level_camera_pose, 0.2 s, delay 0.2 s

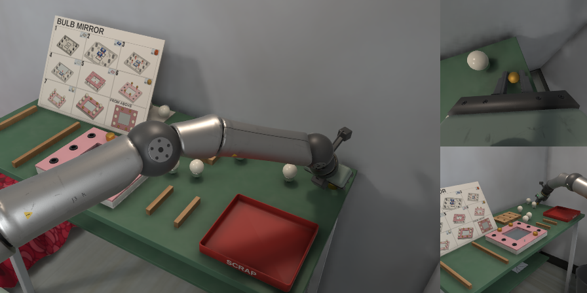R 322 683 813, 44 77 47, 73 -1 -68, 24. Base. Camera 702, 2 58 81, 100 -3 0
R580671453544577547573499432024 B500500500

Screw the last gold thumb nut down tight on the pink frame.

R574657453536582545582494444013
